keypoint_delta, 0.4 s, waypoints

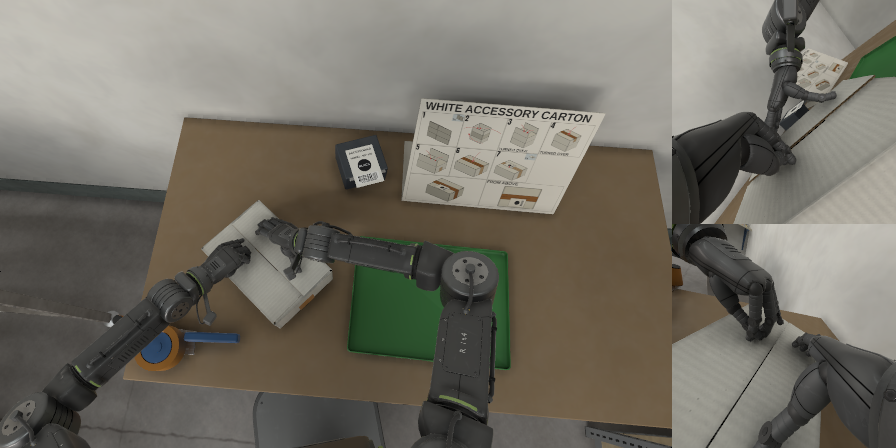R -144 963 256, -19 97 -18, -71 -2 70, 81, tips 14 -31 89, 19 108 91, 3 112 89, -10 111 88, -26 105 70. L -218 952 234, 33 88 34, -61 48 -63, 0, tips 12 -48 99, 17 -36 102, 4 -45 107, -10 -42 102, -23 -70 93. Base. Camera 1066, 0 95 32, 100 0 0

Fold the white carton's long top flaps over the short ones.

R499507501503499499502502498t499501501i499502499m499498502r500500500l500500500 L500506499500501499500501499t499512506i503495500m499504499r500500500l500495499 B500500500
